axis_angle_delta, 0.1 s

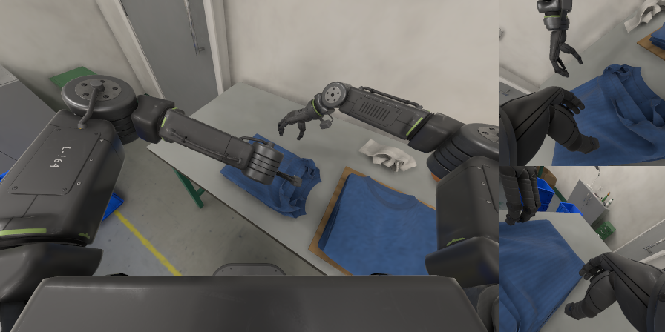R 582 -155 265, 0 0 -100, 37 93 0, 52, tips 13 7 104, 18 72 105, 4 72 105, -10 73 102, -22 70 93. L 413 -68 264, 0 -1 -100, -96 29 0, 52, tips 13 -7 105, 18 -72 105, 3 -71 105, -11 -73 102, -23 -70 93. Base. Head 0 54. Camera 127 -1 707, 58 0 -82, 0 -100 0

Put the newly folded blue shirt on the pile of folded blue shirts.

right position: 1.0 1.5 -0.1; rotation: 0.03 0.03 -1.00 2.0; gripper: 5.2; thumb: 0.0 0.0 0.0; index: 0.0 0.0 0.1; middle: 0.0 0.0 0.0; ring: 0.0 0.0 0.0; little: -0.1 0.3 -0.1
left position: 1.3 2.4 -0.1; rotation: 0.05 0.05 1.00 11.0; gripper: 5.2; thumb: 0.0 0.0 -0.1; index: 0.0 0.0 0.0; middle: 0.0 0.0 0.0; ring: 0.0 0.0 0.0; little: -0.1 -0.3 -0.1
base: 0.0 0.0 0.0
